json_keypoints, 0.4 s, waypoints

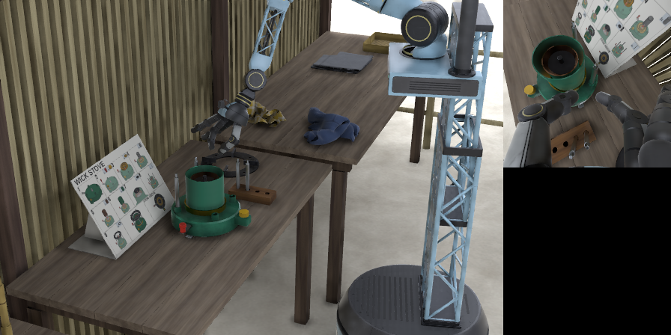R 770 174 233, 43 46 -78, 74 -67 0, 30, tips 0 -28 175, 30 125 157, 0 26 178, -30 122 159. Base. Camera 247 2767 1420, 14 -89 -43, -99 -15 0
{"arm": {"points": [718.8, 118.5, 326.6, 751.2, 191.2, 233.2, 788.5, 157.2, 233.4], "thumb": [0.0, -27.9, 175.3], "index": [30.3, 124.8, 156.9], "middle": [0.0, 25.9, 177.8], "ring": [-30.3, 122.1, 159.4]}, "base": [0.0, 0.0, 0.000]}

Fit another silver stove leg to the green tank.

{"arm": {"points": [614.0, 97.7, 300.6, 676.0, 146.1, 206.6, 692.9, 98.6, 206.7], "thumb": [0.0, -27.1, 175.3], "ring": [-30.3, 125.1, 156.4]}}
